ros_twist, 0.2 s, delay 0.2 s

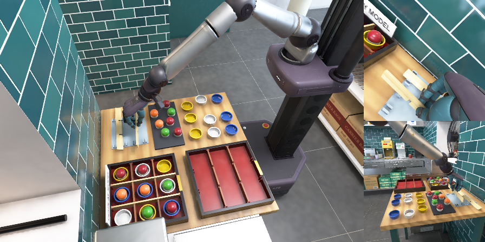R 760 175 67, 0 0 -100, 98 19 0, 0, tips 16 40 124, 21 56 126, 5 54 124, -13 51 122, -28 51 109. Base. Camera 659 815 831, -8 -64 -77, -99 13 0

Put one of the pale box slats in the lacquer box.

twist: {linear: {x: -0.122, y: 0.088, z: 0.022}, angular: {x: 0.02, y: 0.13, z: -0.62}}
gripper: {position: 0.000}
thumb: {thumb_x: 0.000, thumb_y: 0.000, thumb_z: 0.000}
index: {index_x: 0.000, index_y: 0.000, index_z: 0.000}
middle: {middle_x: 0.000, middle_y: 0.000, middle_z: 0.000}
ring: {ring_x: 0.000, ring_y: 0.000, ring_z: 0.000}
little: {little_x: 0.000, little_y: 0.000, little_z: 0.000}
cmd_vel: {linear: {x: 0.000, y: 0.000}, angular: {z: 0.00}}
